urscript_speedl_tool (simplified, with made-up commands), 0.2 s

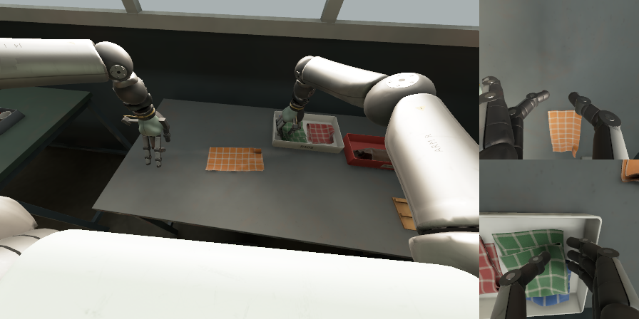R 225 574 547, -6 100 1, -100 -6 5, 26, tips 0 -23 145, 23 21 146, 0 21 147, -23 21 147. L -294 488 401, 0 100 1, 13 -1 99, 30, tips 0 25 145, 23 -95 136, 0 -23 147, -23 -102 129. Base. Head 5 56. Camera 1443, 0 83 55, 100 0 0

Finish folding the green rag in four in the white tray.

right: speedl(in_tool([-0.001, -0.004, 0.026, 0.00, 0.01, -0.02]), a=5)
right: rq_move(201)
right: set_thumb([0.000, 0.000, 0.000])
right: set_index([0.000, 0.000, 0.000])
right: set_middle([0.000, 0.000, 0.000])
right: set_ring([0.000, 0.000, 0.000])
left: speedl(in_tool([0.000, 0.000, 0.000, 0.00, 0.00, 0.00]), a=5)
left: rq_move(194)
left: set_thumb([0.000, 0.000, 0.000])
left: set_index([0.000, 0.000, 0.000])
left: set_middle([0.000, 0.000, 0.000])
left: set_ring([0.000, 0.000, 0.000])
set_base([0.000, 0.000, 0.00])
set_head([0.00, 0.00])
